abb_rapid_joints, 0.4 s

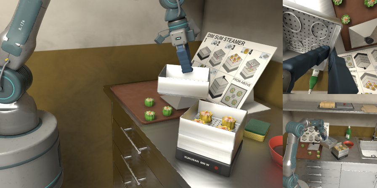R joints 22 20 89 -6 55 20, 592 -252 199, 22 -18 -96, 64 77 0, 2. Torso joints 141. Camera 84 -932 446, 41 83 -37, 90 -43 2
MoveAbsJ [22.2,20.1,89.1,-6.1,54.7,20.5], vmax, fine, tool0;
g_MoveTo 2.3;
Set_torso [141.3];

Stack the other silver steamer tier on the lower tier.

MoveAbsJ [29.4,29.0,75.2,-7.5,59.8,24.3], vmax, fine, tool0;
g_MoveTo 0.0;
